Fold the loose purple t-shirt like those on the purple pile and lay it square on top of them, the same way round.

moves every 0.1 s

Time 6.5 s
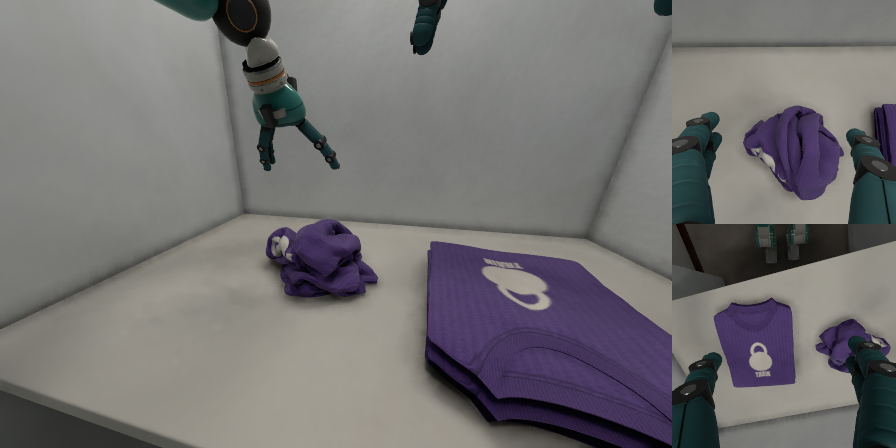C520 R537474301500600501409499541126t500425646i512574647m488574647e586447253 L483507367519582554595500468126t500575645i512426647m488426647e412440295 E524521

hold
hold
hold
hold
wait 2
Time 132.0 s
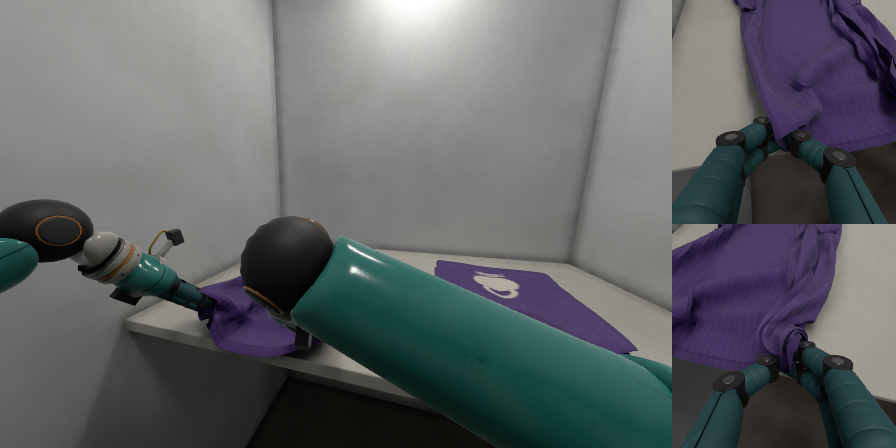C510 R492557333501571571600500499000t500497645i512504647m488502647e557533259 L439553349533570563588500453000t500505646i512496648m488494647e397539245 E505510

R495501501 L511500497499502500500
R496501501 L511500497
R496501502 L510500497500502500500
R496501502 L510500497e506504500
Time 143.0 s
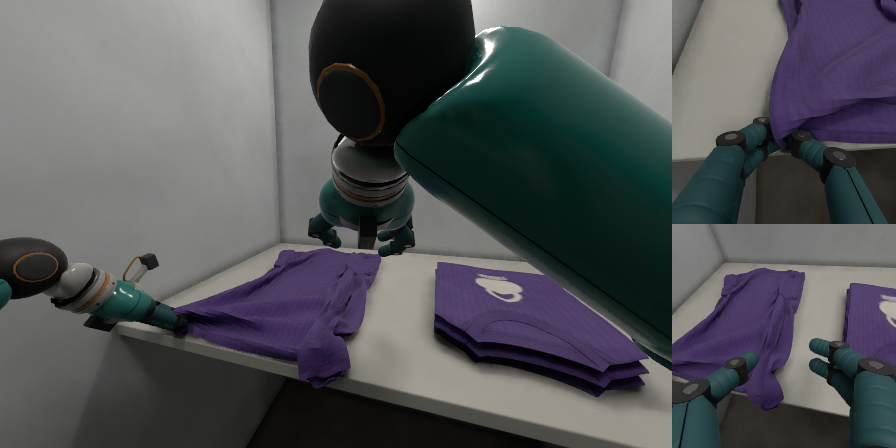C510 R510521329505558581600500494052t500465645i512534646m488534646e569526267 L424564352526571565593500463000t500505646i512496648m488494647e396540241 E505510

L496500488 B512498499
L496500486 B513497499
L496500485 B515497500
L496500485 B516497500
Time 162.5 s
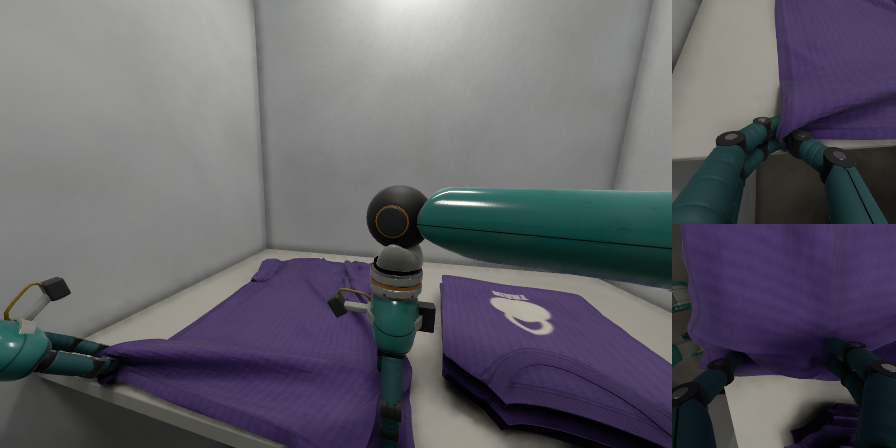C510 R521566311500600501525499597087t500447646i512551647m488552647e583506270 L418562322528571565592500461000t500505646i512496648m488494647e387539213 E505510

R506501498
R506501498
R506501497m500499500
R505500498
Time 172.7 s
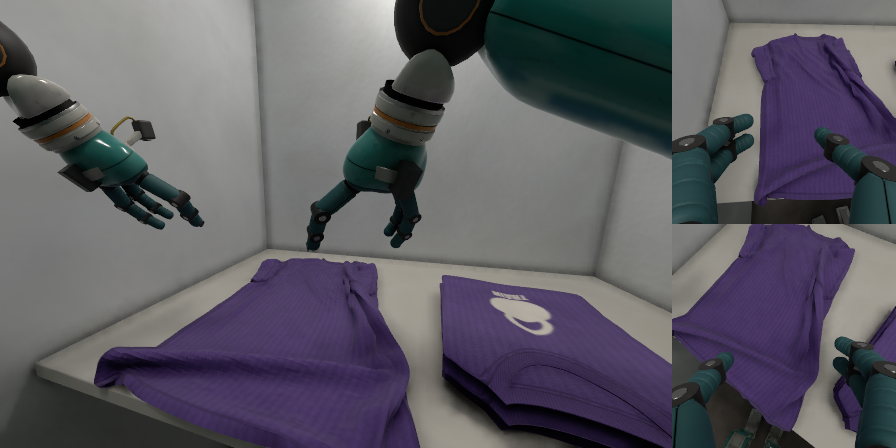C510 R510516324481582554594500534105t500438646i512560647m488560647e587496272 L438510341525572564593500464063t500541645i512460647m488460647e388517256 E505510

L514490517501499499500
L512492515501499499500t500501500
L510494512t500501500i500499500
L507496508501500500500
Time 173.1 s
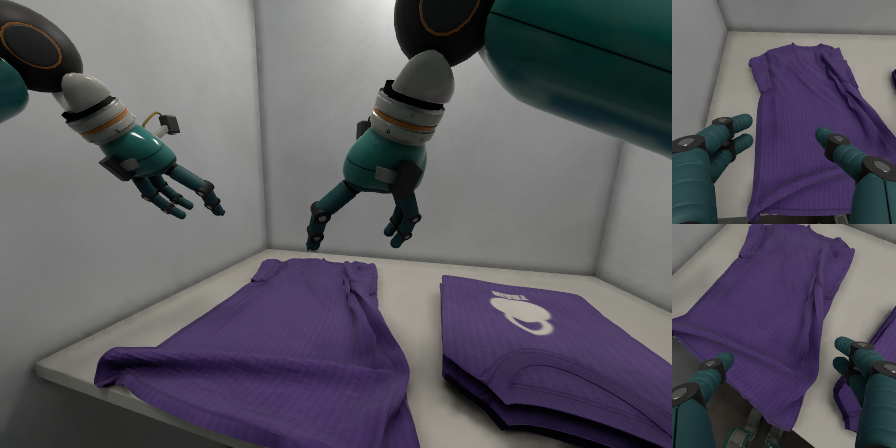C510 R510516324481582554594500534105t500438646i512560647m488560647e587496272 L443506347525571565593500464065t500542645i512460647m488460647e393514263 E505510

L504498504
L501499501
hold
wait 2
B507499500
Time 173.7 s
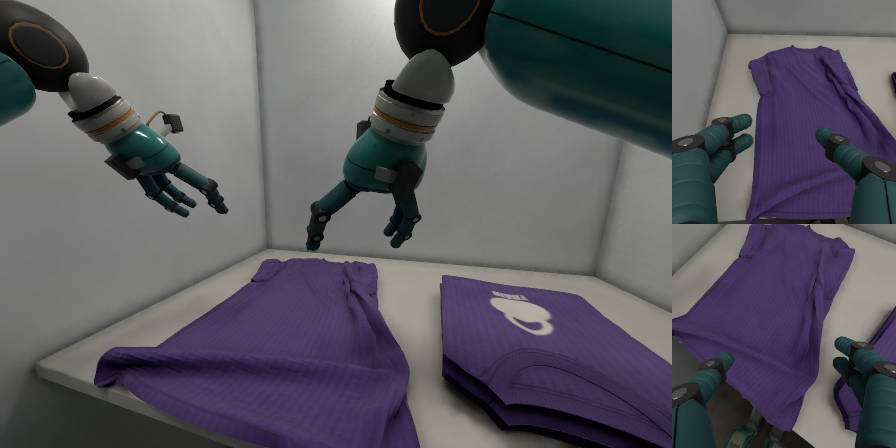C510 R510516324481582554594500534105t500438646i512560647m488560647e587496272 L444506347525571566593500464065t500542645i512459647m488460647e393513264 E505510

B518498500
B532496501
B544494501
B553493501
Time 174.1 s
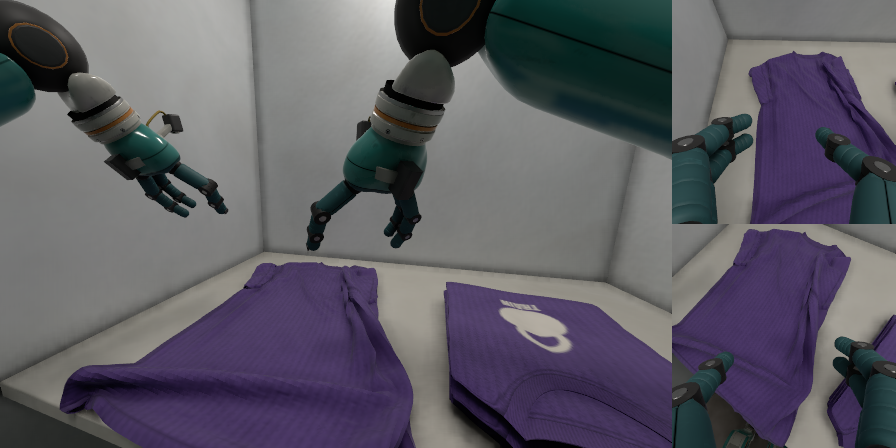C510 R508518328480582554594500534105t500438646i512560647m488560647e586499277 L441508351525571566594500465065t500542645i512459646m488460647e392516268 E505510

B558492501
B561492501
B561492501
B559492501
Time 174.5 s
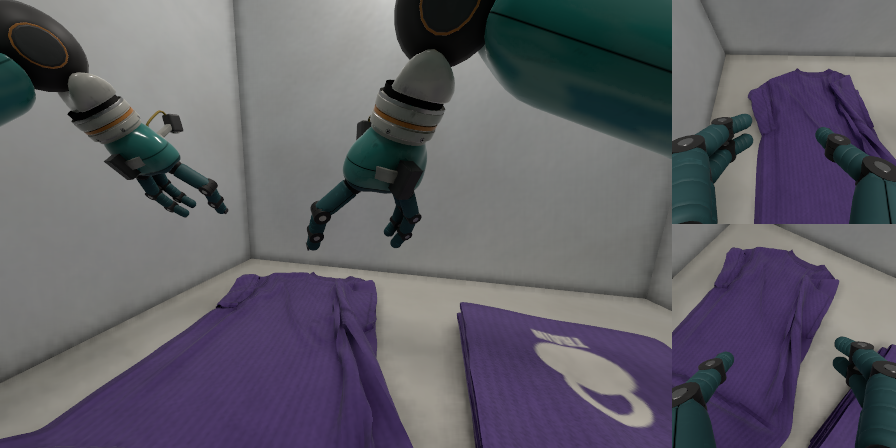C510 R508514330480582554594500534105t500438646i512560647m488560647e586494278 L442504352525571566594500465065t500542645i512459646m488460647e392512268 E505510

B553493501
B544494501
B533496501
B521498500
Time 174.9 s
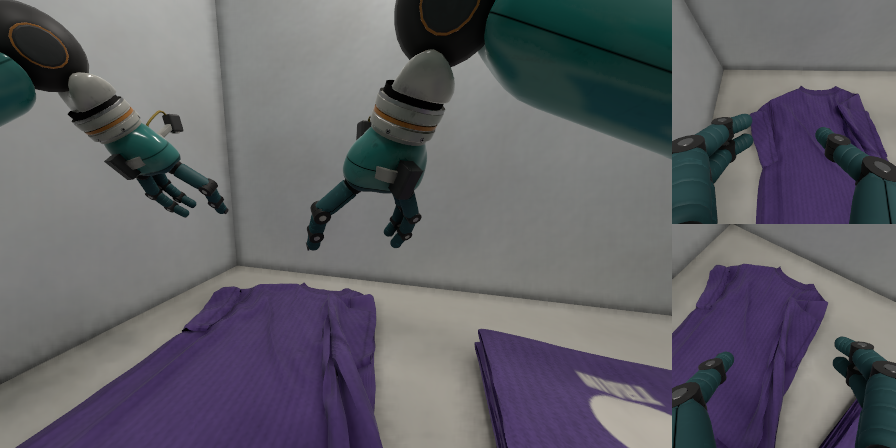C510 R512519325480582553594500534105t500438646i512560647m488560647e589498273 L445508348525571566594500465065t500542645i512459647m488460647e395516264 E505510

B509499500
hold
hold
hold
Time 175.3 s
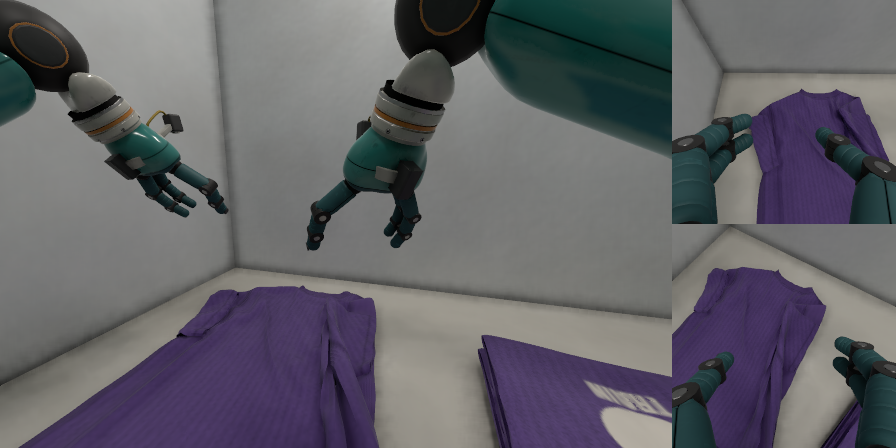C510 R508517325481582554594500533105t500438646i512560647m488560647e585497273 L441507349526571566593500464065t500542645i512459647m488460647e390515266 E505510

hold
hold
hold
hold
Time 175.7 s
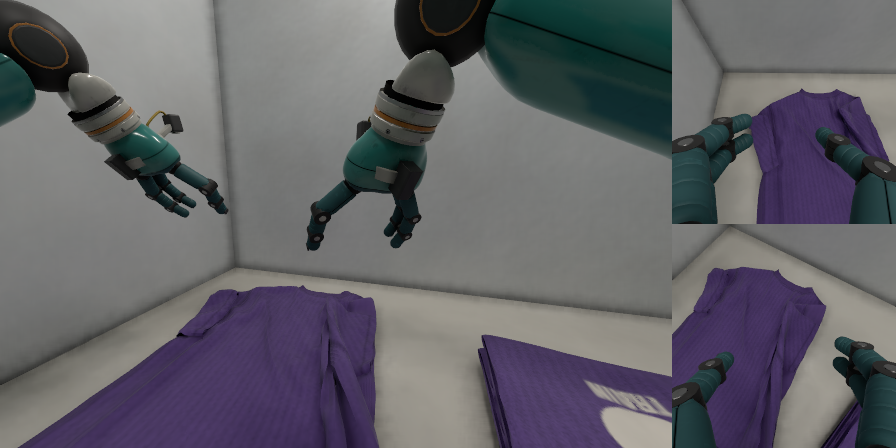C510 R508517325481582554594500533105t500438646i512560647m488560647e585497273 L441507349526571566593500464065t500542645i512459647m488460647e390515266 E505510

R500501501500502500500t500501500i500501500m500501500 L500502501499500500500
R501502503500503500500t500507500i500497500m500497500 L500504503t500499500i500501500m500501500
R502503506499505500500t500504500i500498500m500498500 L500507504498500501500t500495500i500504500m500504500
R502503507499507500500t500504500i500492500m500492500 L500509505497499502500t500497500i500503500m500503500
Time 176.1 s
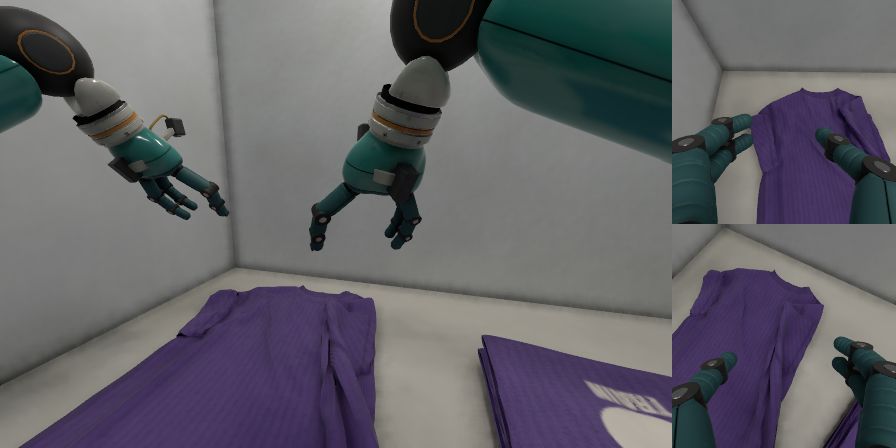C510 R508518327483582554596500529099t500442646i512558647m488558647e584497273 L441509350525572564593500464063t500541645i512460647m488461647e391514266 E505510

R502504508499509500500i500496500m500496500 L499511506496499502500t500491499i500507499m500507499
R503505509499510500500t500506500i500493500m500493500 L499512507496499501500t500498500i500502500m500502500
R503505510499511500500t500509500 L500513508495499501500t500494500i500505500m500505500
R503505510499511500500t500509500i500492500m500492500 L500512508495499501500t500500501i500500501m500500501
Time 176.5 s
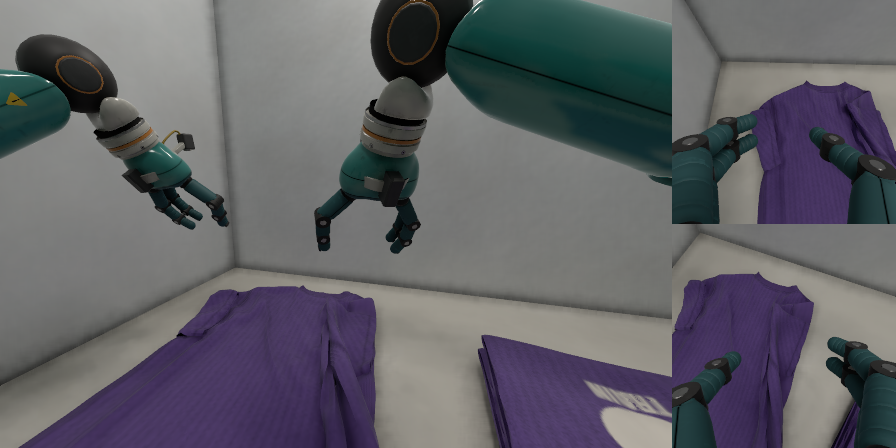C510 R510520331491583555599501514087t500448646i512552647m488552647e580498274 L441514353522577560594500466053t500535645i512465646m488465646e393514269 E505510

R503505510499510499500t500507500i500489500m500489500 L500512507496499502500t500501500i500501500
R503506510499510499500t500506500i500489500m500489500 L499513507496499502500t500499500m500501500
R502505510499510500500t500505500i500490500m500490500 L499513508496499502500t500499500i500502500
R503505510499510500500t500506500i500493500m500493500 L499512508495499501500t500498500i500503500m500503500
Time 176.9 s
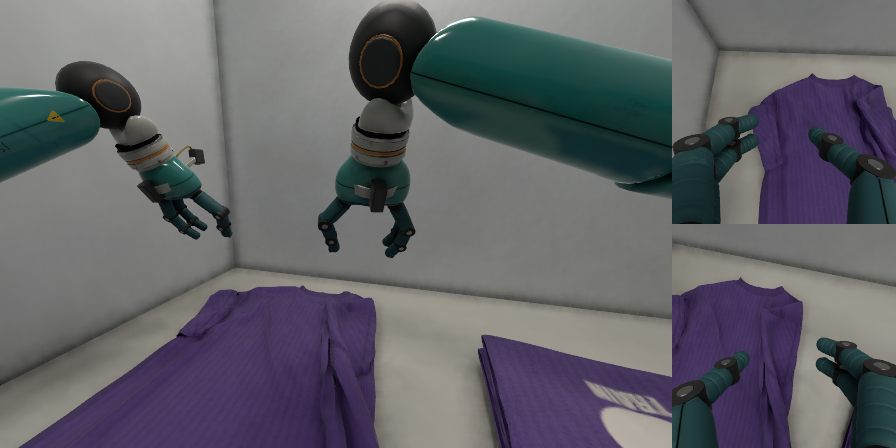C510 R511522335500584554600500499068t500456646i512540647m488540647e576498276 L441519357519581555594500467051t500534645i512466646m488466647e395513271 E505510

R503505509500510500500t500506500i500495500m500495500 L500511506496500501500t500494499i500505499m500505499
R502504507500508500500t500509500i500495500m500495500 L500510505497500501500t500499500i500502500m500502500
R502503505499506500500t500504500i500495500m500495500 L500508504498499501500t500495499i500504499m500504499e507501504
R501502504500504500500t500505500i500495500m500495500 L500505503498499501500t500502501i500499501m500499501
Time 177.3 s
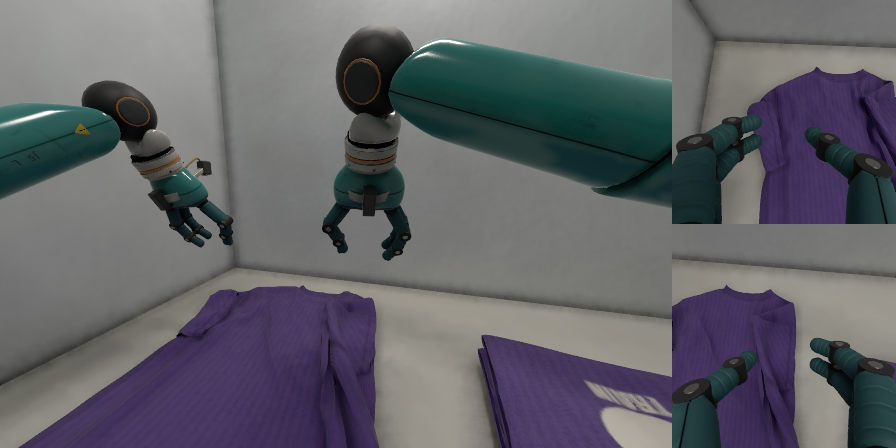C510 R512524338507585552599500487053t500464646i512534647m488534647e572498276 L441524359518584551595500468044t500531645i512470646m488470646e397512273 E505510

R500501503500502500500t500506499i500495499m500495499 Lm500499500
Rt500516496i500489497m500489497
Rt500502500i500499500m500499500 L500500500t500501500
Ri500502501m500502501
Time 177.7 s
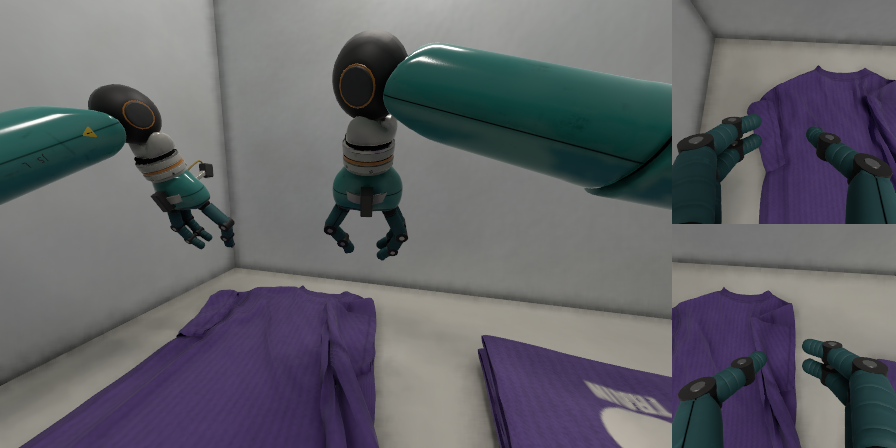C510 R512524339508585552599500485035t500474644i512526645m488526645e571498277 L440524359517585550595500468046t500532646i512469647m488469646e398512273 E505510

Ri500505501m500505501 E500502
Rt500497500 E505518
E511545
E517569
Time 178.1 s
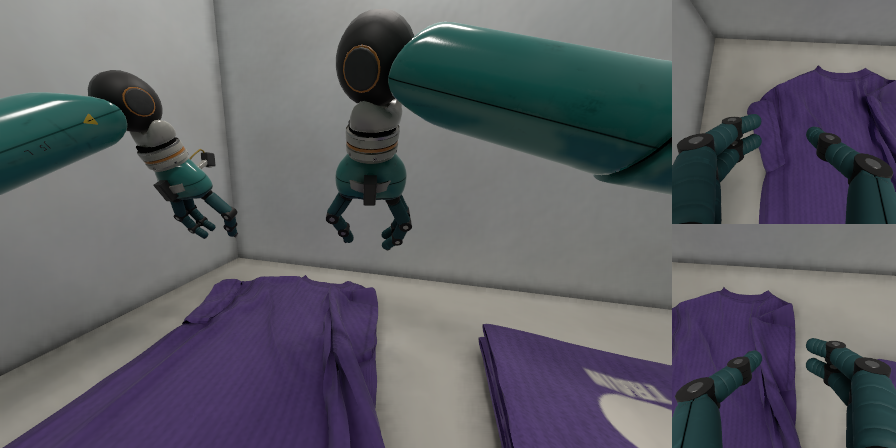C512 R514523339508585552599500484046t500468645i512531646m488531646e572497276 L442524360517585550594500467046t500532646i512469647m488469646e398511274 E506514

E519575
E514558
hold
hold
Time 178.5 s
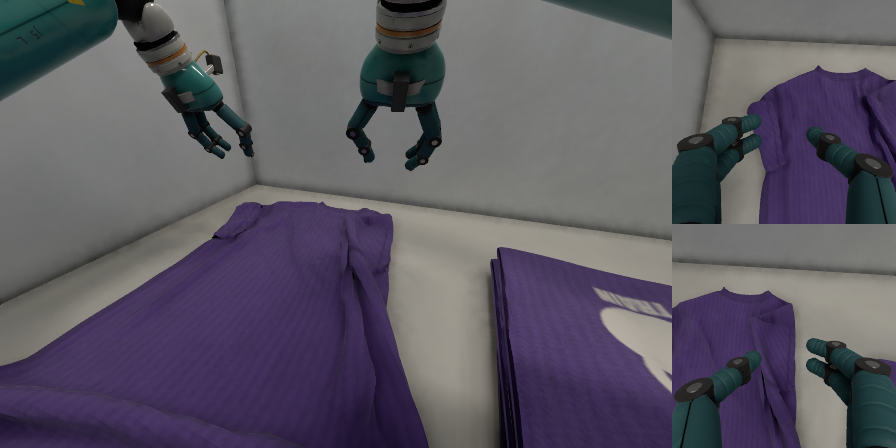C528 R523518339511585552598500478046t500468645i512531646m488531646e578492273 L453518365520585549592500462046t500532646i512469647m488469646e405506281 E510529

hold
hold
hold
hold
R497502502t500501500i500499500m500499500 L500501501
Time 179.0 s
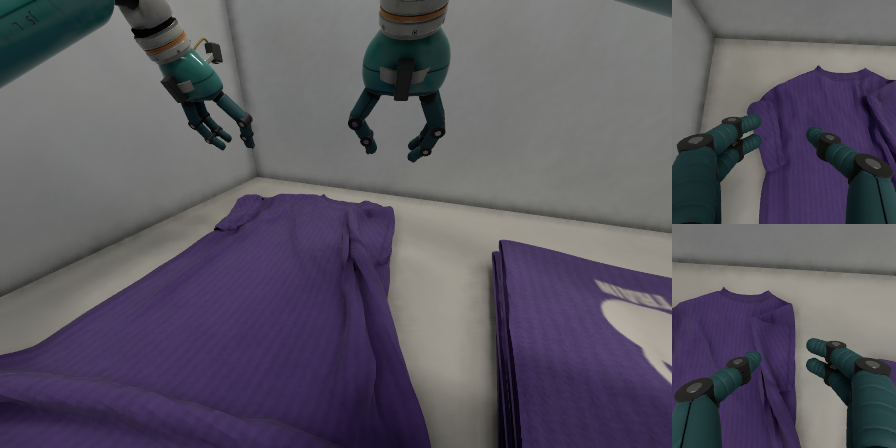C530 R524518339512585552597500478046t500468645i512531646m488531646e578491273 L454518365520585549592500461046t500532646i512469647m488469646e405506282 E510530

R493504504t500504500i500497500m500497500 L500503501499499501500t500499500i500501500
R488506507t500503500 L499506502499497503500m500501500
R483507509t500509498i500493499m500493499e484496505 L499508502499496503500m500499500
R481509511499500500500t500503500i500497500m500497500 L500510502498496503500t500496499i500504499m500503500
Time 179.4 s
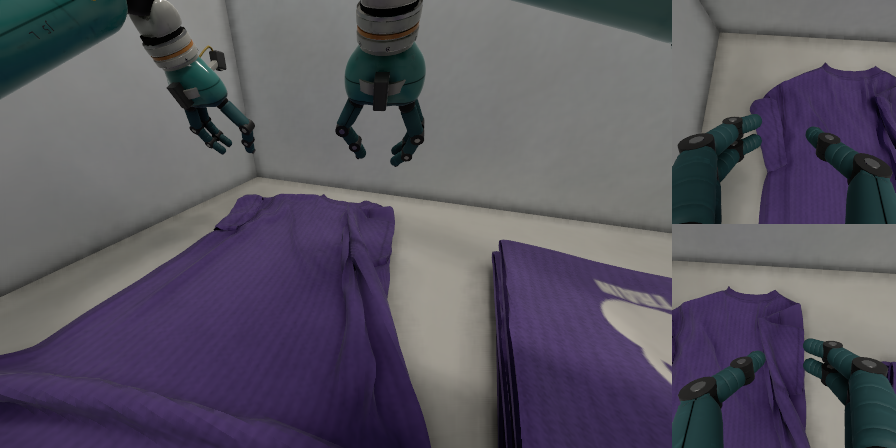C530 R518521343512585551597500478036t500474645i512526646m488526646e573491274 L453521366515586548594503465045t500531646i512469647m488469646e406506283 E510530

R480511512t500507499i500495499m500495499 L500511503498496504500t500499500i500502500m500502500
R480514512t500515496i500488497m500488497 L500513503498495505500t500494499i500505499m500504500
R481514511t500503501i500496501m500496501 L499514502498495505500t500500501i500501500m500501500
R483514510i500498501m500498501 L499515502498495504500m500501500
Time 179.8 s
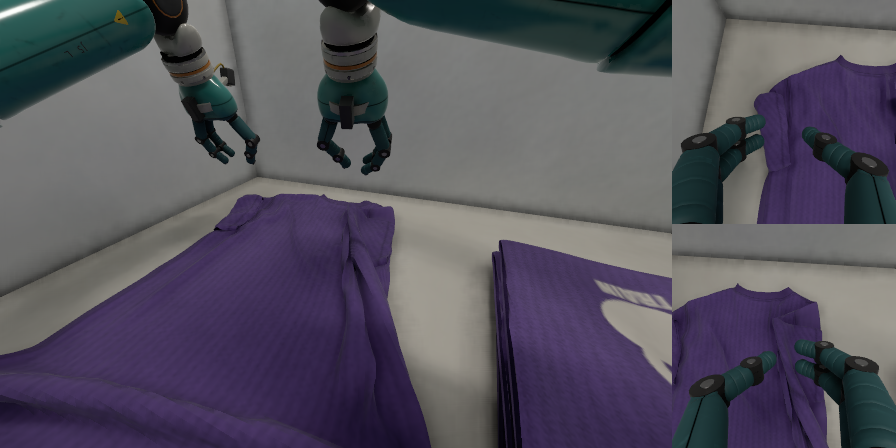C530 R510527348512585551597500477020t500482644i512519646m488519646e563491276 L453527367506588546596508472039t500528645i512473646m488472646e409506284 E510530

R484514509499499500500t500502500i500498500m500498500 L500515502498495504500t500501500
R486515508t500501501i500498501m500498501 L501515502499495505500m500501500
R488516508t500506498i500496499m500496499 L500516502499495505500m500499500e503497503
R490517507500500501500t500514495i500489497m500489497 L499517501498495504500i500501500m500501500e502497503
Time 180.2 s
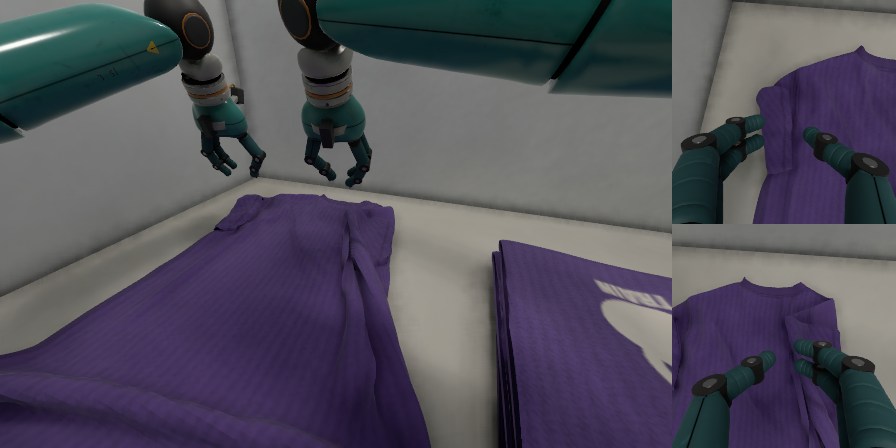C530 R504534352512586550598499478016t500484644i512517646m488517646e555492276 L453534368497590544597514479039t500528645i512473646m488472646e411506285 E510530

R491517505t500503501i500496500m500496500 L499517501498495504500i500499500m500499500
R493517503i500498501 L501517501498495504500t500495499i500504499m500504499e506499503
R495517503t500497503i500500502m500500502 L501517501499495504500t500498500i500501500m500502500e504496504
R498518502499500500500t500504498i500497499m500497499 L500518500499496503500t500494499i500505499m500505499
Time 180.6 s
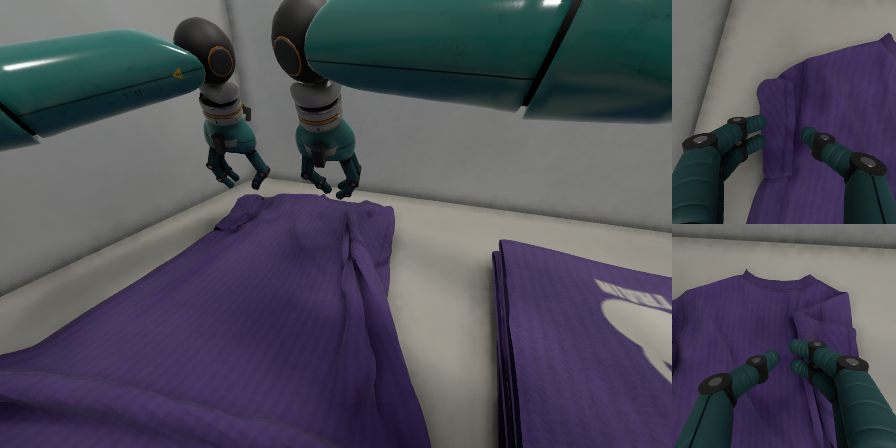C530 R501541353511586549598500478009t500487645i512513646m488513646e551494275 L452541369488590542597519486034t500526645i512474646m488474646e413504287 E510530

R499519500t500515493i500488496m500488496 L500519499499497503500t500501501i500500501m500500501
R499520500t500502500i500498500m500498500 L501520500m500500501
R500521500t500507498i500494498m500494498e499506497 L500521500
R500520500t500492504i500505502m500504502 L499520499
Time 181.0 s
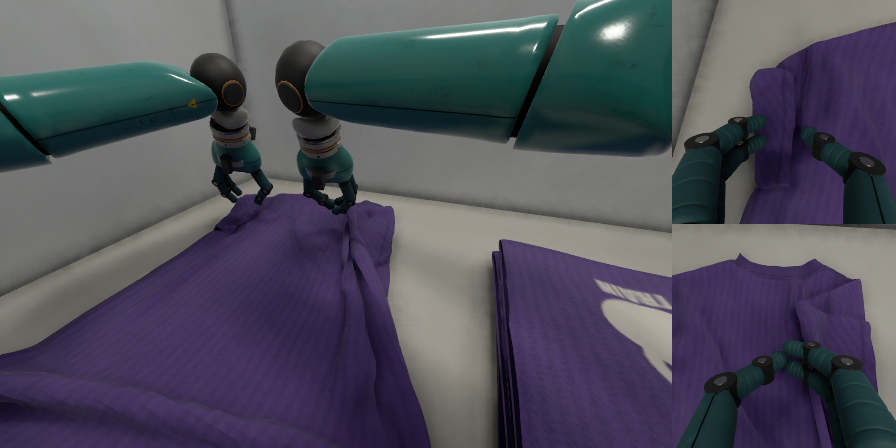C530 R501550353511587549598499478000t500495642i512507644m488507644e549497274 L452550369486590541597521488035t500526646i512474647m488474647e415507286 E510530

R500517500i500504502m500504502 L500518499
R499514500 L500514500
R500509500 L500509500
R500504500 L500505500
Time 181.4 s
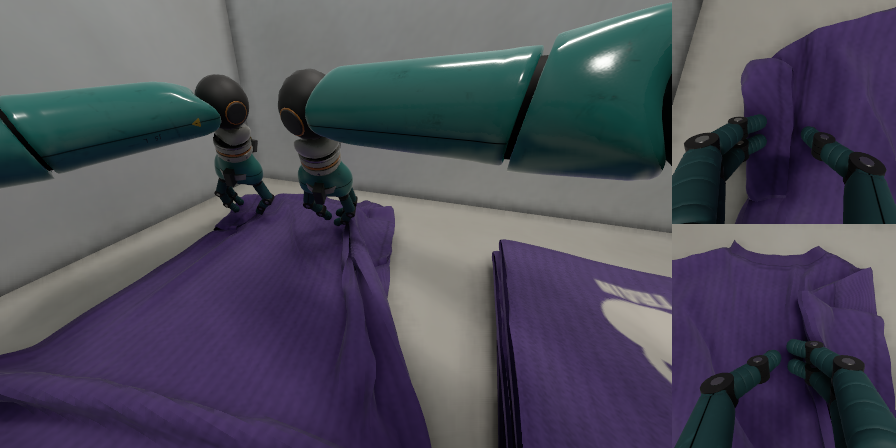C530 R501555353511587549598500478006t500488645i512511647m488511646e548499273 L452555369486590541597521488035t500526646i512474647m488474647e415509285 E510530

hold
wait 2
L500501500
L500503500
L500505500
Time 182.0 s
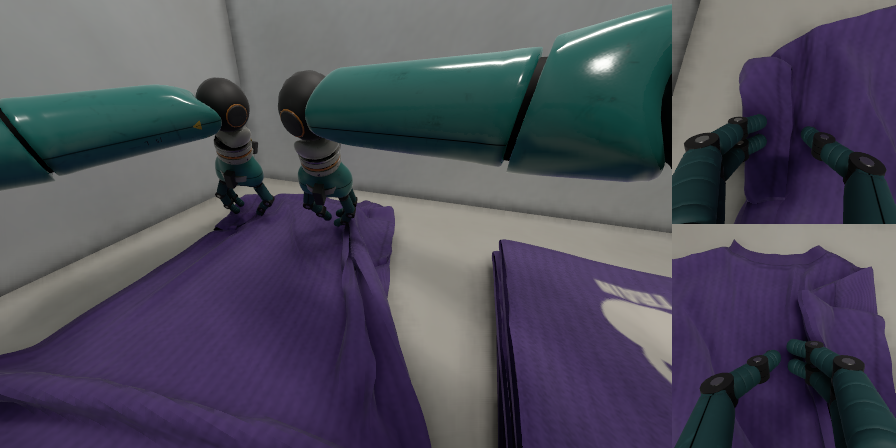C530 R501555353511587549598500478006t500488645i512511647m488511647e548500273 L452556369486590541597521488035t500526646i512474647m488474647e416509285 E510530

L500506500
L500504500
L500503500
L500503500
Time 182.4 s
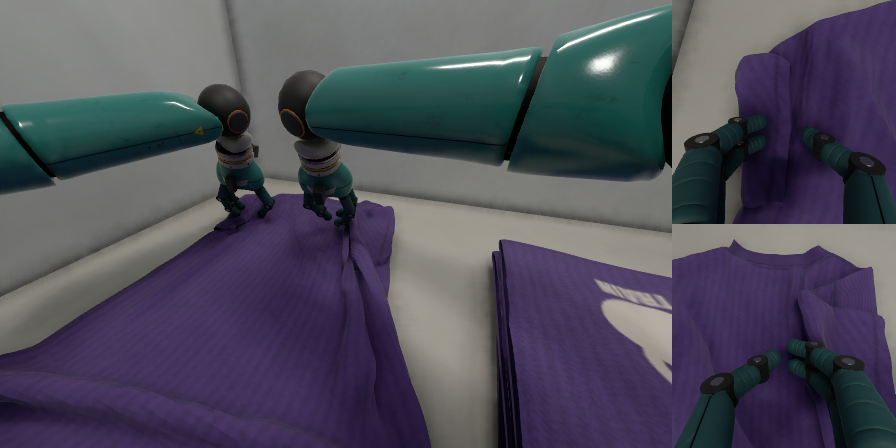C530 R501555353511587549598500478006t500488645i512511647m488511647e548500273 L453558369486590541597521488035t500526646i512474647m488474647e416510284 E510530

L500504500
L499500500t500501500
Lt500502500
hold
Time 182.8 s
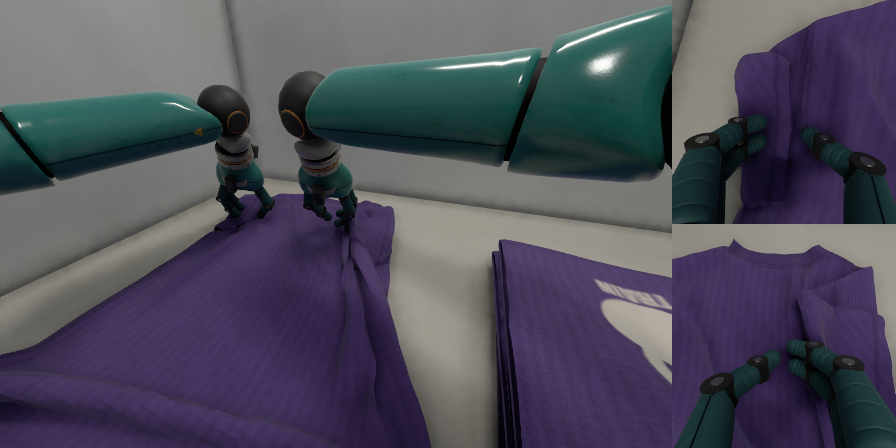C530 R501555353511587549598500478006t500488645i512511647m488511647e548500273 L452558369486590541597521488035t500526645i512474647m488474647e416510285 E510530

hold
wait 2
R500501500 L500500500
R500503500 Lt500501501
R500505500
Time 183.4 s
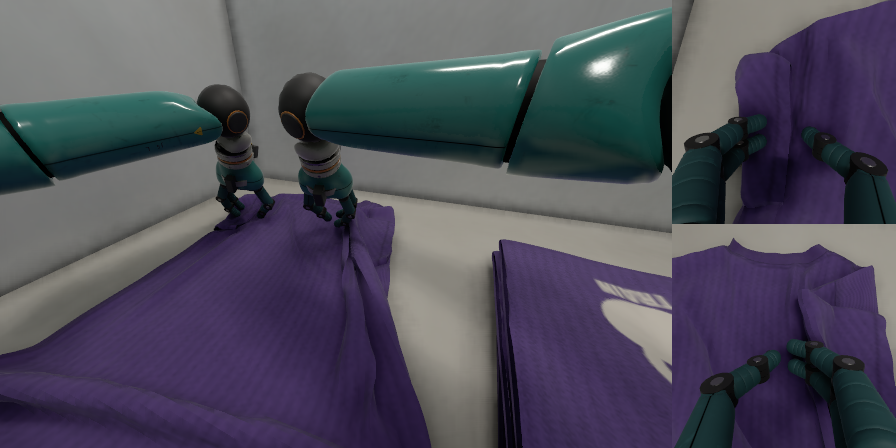C530 R501556353511587549598500478006t500488645i512511647m488511647e548500273 L452558369486590541597521488036t500527645i512474647m488474647e416510284 E510530

R500506500
R500505500
R499503500
R499503500
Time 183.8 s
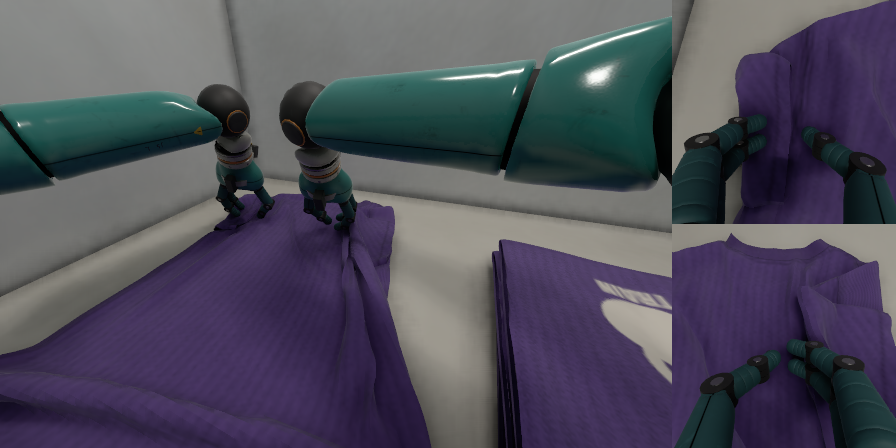C530 R501558353511587549598500478006t500488645i512511647m488511647e547501272 L452558369486590541597521488036t500527646i512474647m488474647e416510284 E510530

R500503500 Lt500501500
R500503500
R500503500
R500503500
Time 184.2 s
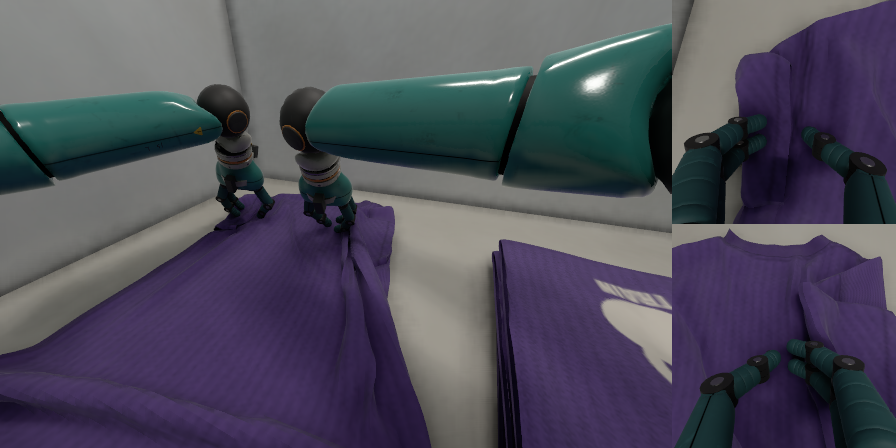C530 R501559353511587549598499478006t500488645i512511647m488511647e547501272 L452558369486590541597521488036t500527646i512474647m488474647e416510284 E510530

R500502500
R500502500
R500503500
R500503501
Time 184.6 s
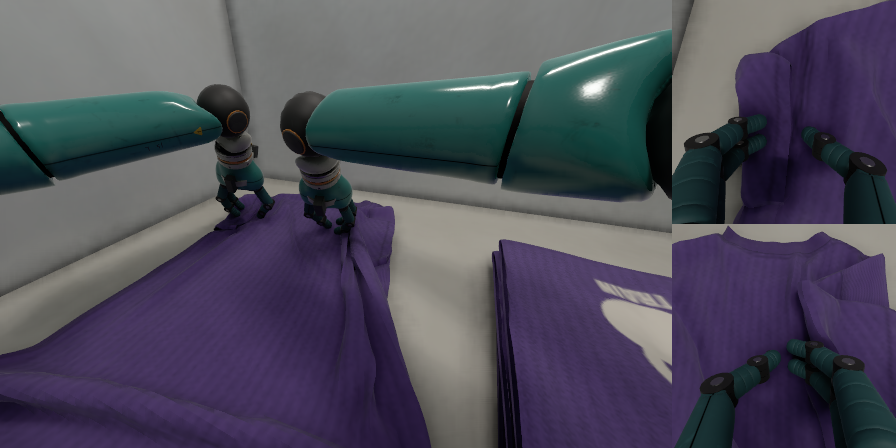C530 R501560353511587549598499478006t500488645i512511647m488511646e547502272 L452558369486590541597521488036t500527646i512474647m488474647e416510284 E510530

R500503501
R500503500
R500500500
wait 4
Rm500501501
R500500500 Lt500501500
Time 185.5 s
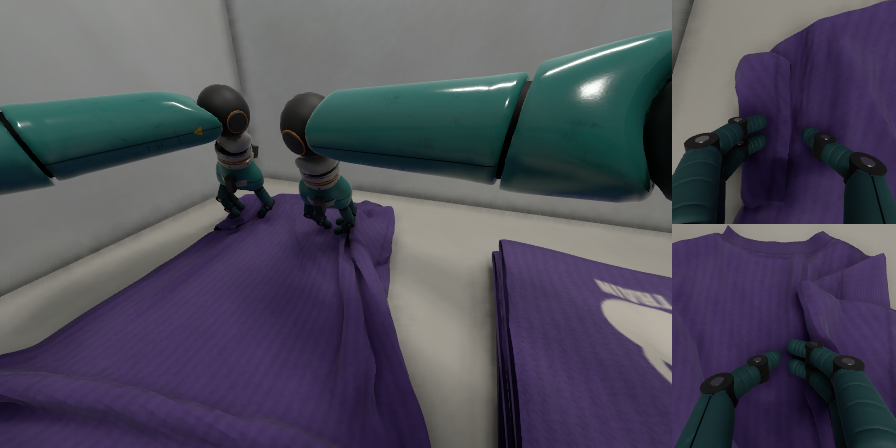C530 R501560353511587549598499478006t500488645i512511647m488511647e546502272 L452558369486590541597521488035t500527645i512474647m488474647e416510284 E510530

R500498500
R500497500 L500501500
hold
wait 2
Rm500500499
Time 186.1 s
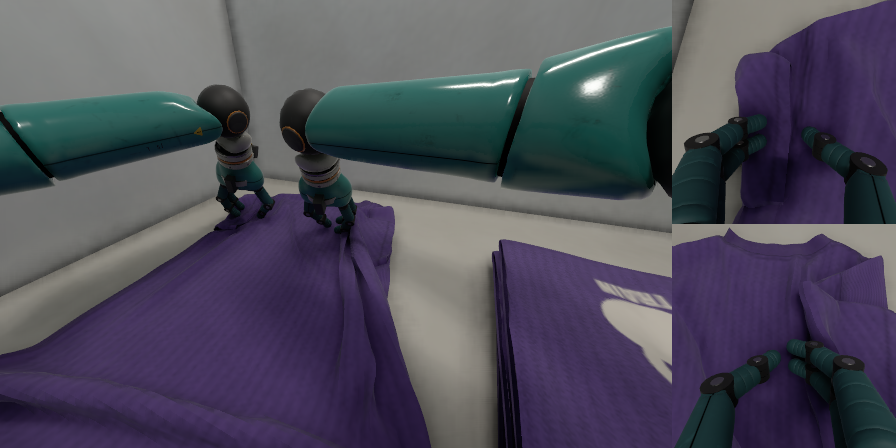C530 R501559353511587549598500478006t500488645i512511647m488512647e547501272 L452558369486590541597521488036t500527645i512474647m488474647e416510284 E510530

R502500500
R504500499
R506500498
R507500498
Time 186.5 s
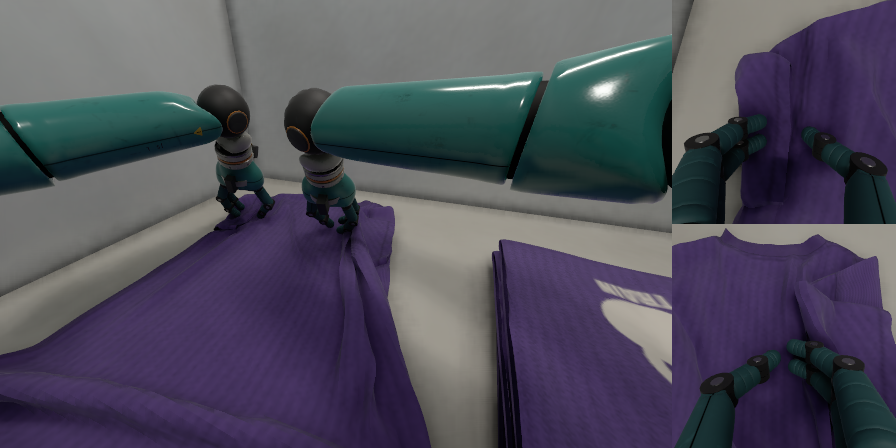C530 R503559352511587549598500478006t500488645i512511647m488512646e549502272 L452558369486590541597521488036t500527645i512474647m488474647e416510284 E510530

R509501497
R510501497
R510500497
R510500497
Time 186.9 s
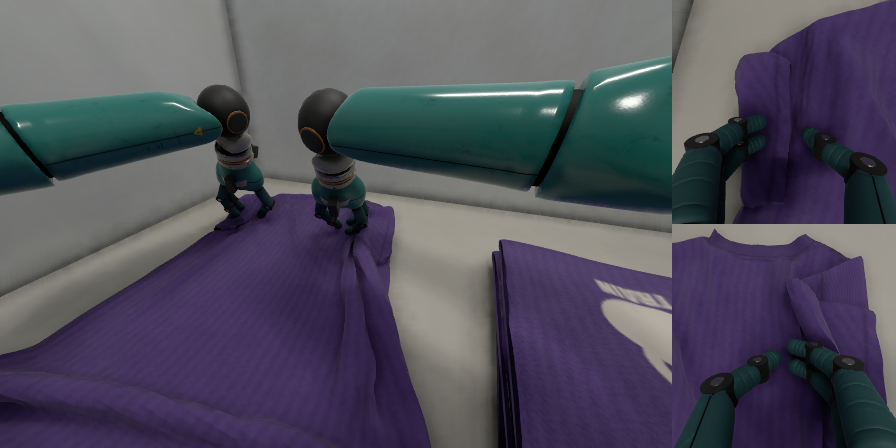C530 R507559351511587549598500478006t500488645i512511647m488512646e554504271 L452558369486590541597521488035t500527645i512474647m488474647e416510284 E510530

R510500496
R511500497 Lt500501501
R511500497
R511501497m500500501
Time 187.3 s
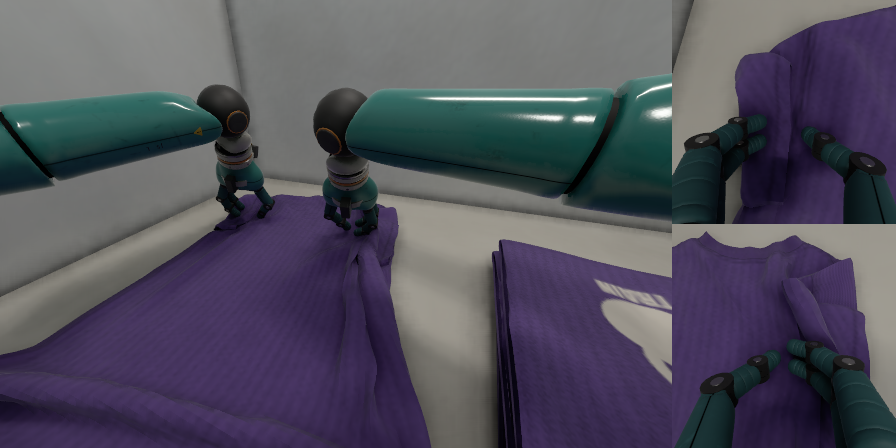C530 R512559350511587549598500478006t500488645i512511647m488511646e559505271 L452558369486590541597521488035t500527646i512474647m488474647e416510284 E510530

R510501497
R510500497
R510500497
R511500497e513499499
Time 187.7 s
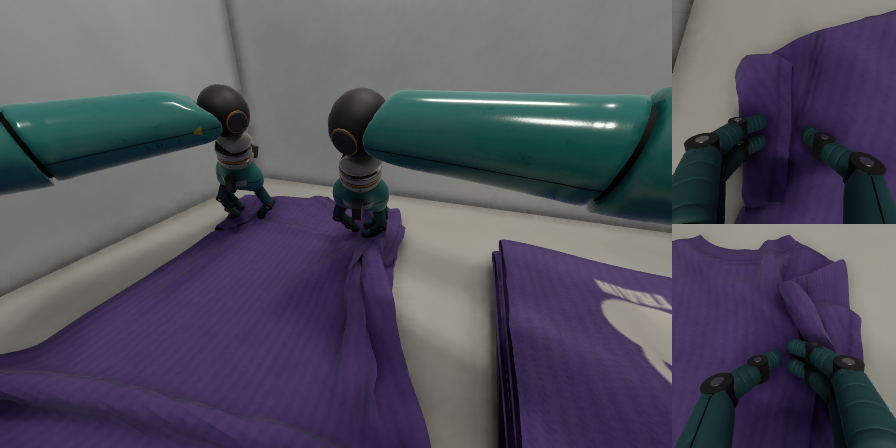C530 R516559348511587549598500478005t500488645i512511647m488510646e564507270 L452558368486590541597521488035t500527646i512474647m488474647e416510284 E510530

R511500497
R511500497m500503501
R511501497 Lt500501500
R511501497m500504501
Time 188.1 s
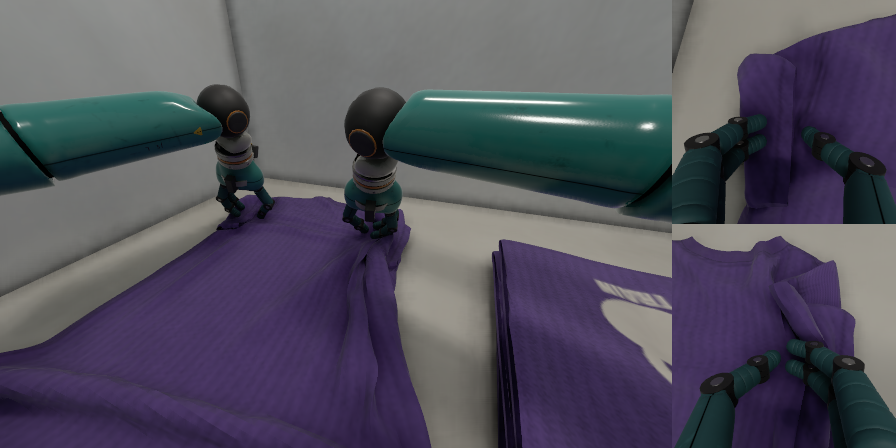C530 R521559347511587549598500478005t500488645i512511647m488508646e569507269 L452558368486590541597520488036t500527646i512474647m488474647e416510284 E510530

R511501497m500505501
R511501497m500506502
R512501497m500507502 Lt500501500
R512501497m500509503
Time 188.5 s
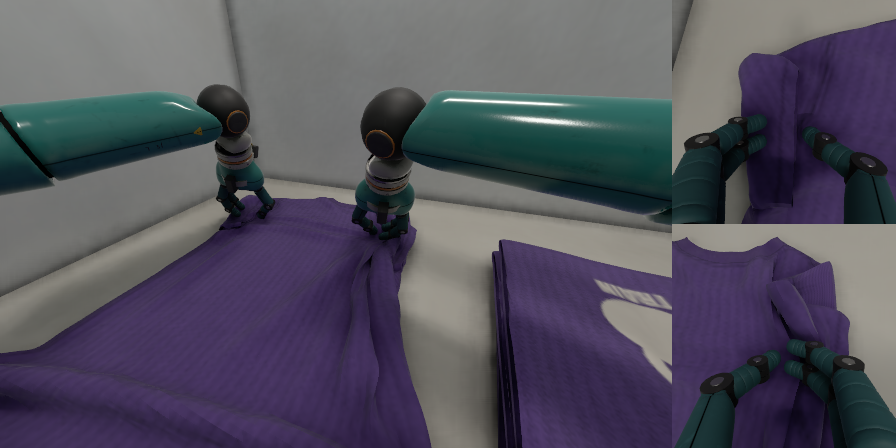C530 R525559345511587549598500478004t500488645i512511647m488507645e573508267 L453558368486590541597520487037t500528646i512474647m488474647e416510284 E510530

R512501497
R511501497m500511504 Lt500499500
R510501497m500511504
R510502497m500512504
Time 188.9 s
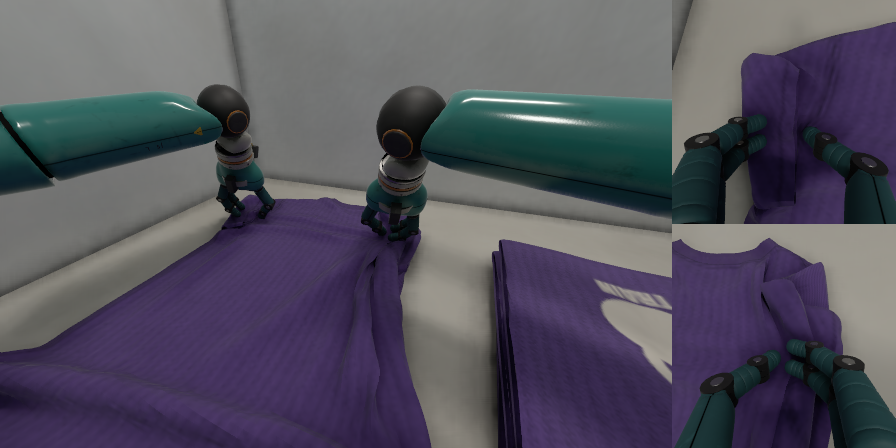C530 R529559344511587549598500478004t500488645i512511647m488508645e577508266 L453558368486590541597520487037t500528646i512474647m488474647e416510284 E510530

R508502498m500512504
R506502499m500513504 Lt500498500
Rm500513505
R503502500m500514505
Rm500514505 Lt500497499
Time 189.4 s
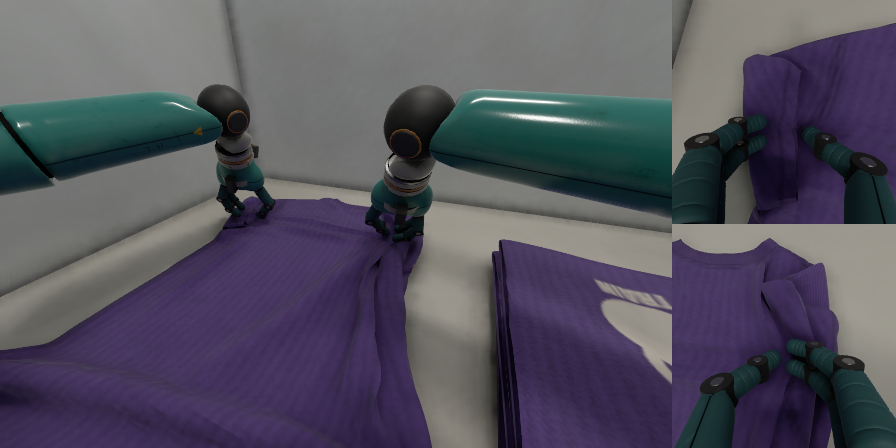C530 R530559344511587549598500478005t500488645i512511647m488509646e579509265 L453558368486590541597520487037t500528646i512474647m488474647e416510284 E510530

Rm500514505
Rm500514505
Rm500515504
Rm500514504 L499501501
hold
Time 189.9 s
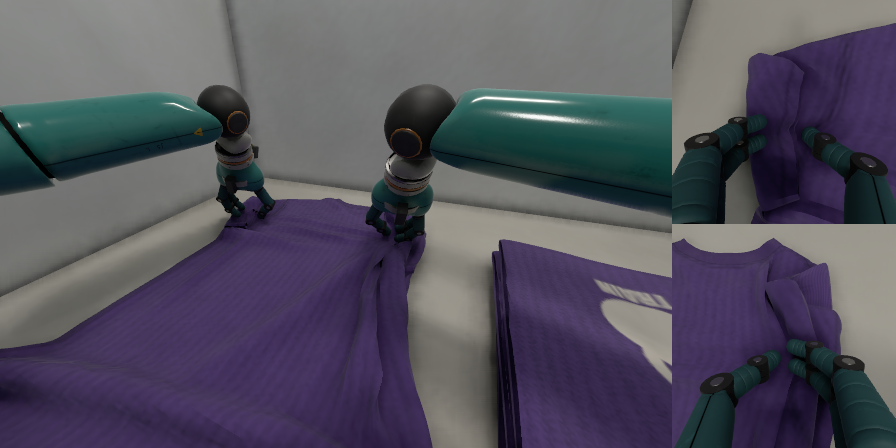C530 R530559344511587549598500478006t500488645i512511647m488512647e579509265 L453558368486590541597520487035t500527645i512474647m488474647e416510284 E510530

Lt500498500
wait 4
R500501500m500512503 Lt500498500
R499499500
R497495501m500511503e499494503
R495491501
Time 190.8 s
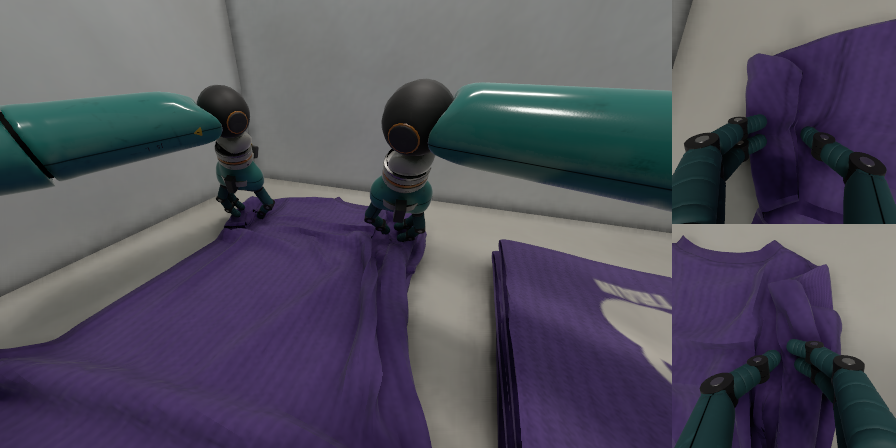C530 R530557344511587549598499478011t500488645i512511647m488520649e579508266 L452558369486590541597521488034t500526645i512474647m488474647e416510284 E510530

R494488501m500504501
R494487500t500498500i500502500m500497498
R496486499m500492497 Lt500500501
R497486498t500496500i500504500m500494497 Lt500501501
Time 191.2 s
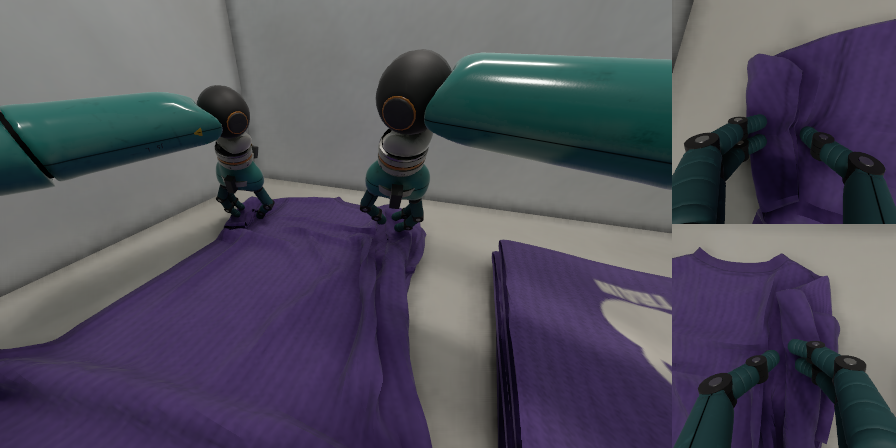C530 R528551343511587549598499478012t500486645i512512647m488517648e578505267 L452558369486590541597521488034t500525646i512474647m488474647e416510284 E510530

R499486497500501500500
R500486497t500495500i500505500m500501499
R501487497500501500500m500502500 Lt500502500
R501487497500501500500t500496500i500504500m500504500
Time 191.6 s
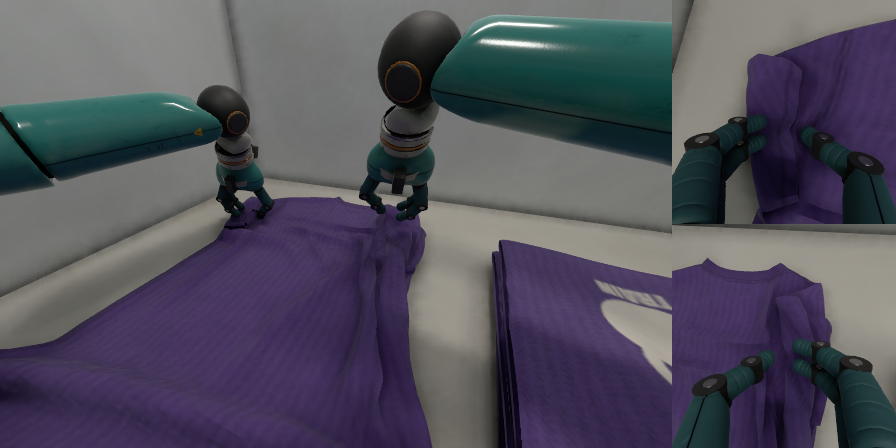C530 R528545342512586549597500477019t500481645i512517647m488517646e579504268 L452558369486590541597521488034t500526646i512474647m488474647e416510284 E510530

R502486496t500497500i500504500m500504500
R503486496499501500500t500496500i500504500m500504500e505492503 Lt500502500
R504486495t500496500i500504500m500504500e506492502
R505487494500501500500t500496500i500504500m500504500e507494501 Lt500503500
